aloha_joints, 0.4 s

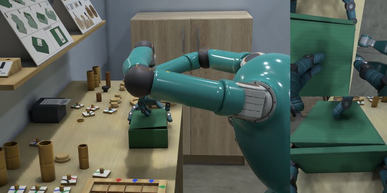R joints 100 71 -72 100 146 -54 12, 486 -45 32, -24 83 -50, 96 27 0, 126, tips 0 -78 144, 12 79 144, -12 75 146. L joints 129 56 -73 107 -65 85 -83, 435 23 100, -14 -19 -97, -95 -26 18, 55, tips 0 36 145, 12 -32 146, -12 -39 146. Torso joints 315. Base. Camera -4 1562 635, 29 -91 -29, -96 -29 -3
[2.249, 0.980, -1.278, 1.867, -1.134, 1.482, -1.452, 0.44, 0.000, 0.036, 0.145, 0.012, -0.032, 0.146, -0.012, -0.039, 0.146, 1.745, 1.235, -1.258, 1.738, 2.552, -0.950, 0.205, 1.00, 0.000, -0.078, 0.144, 0.012, 0.079, 0.144, -0.012, 0.075, 0.146, 0.315, 0.000, 0.000, 0.000]

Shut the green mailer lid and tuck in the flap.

[2.289, 0.971, -1.328, 2.036, -1.341, 1.434, -1.292, 0.46, 0.000, 0.038, 0.145, 0.012, -0.037, 0.146, -0.012, -0.036, 0.147, 1.745, 1.233, -1.258, 1.735, 2.552, -0.952, 0.202, 0.97, 0.000, -0.069, 0.147, 0.012, 0.071, 0.147, -0.012, 0.068, 0.148, 0.315, 0.000, 0.000, 0.000]
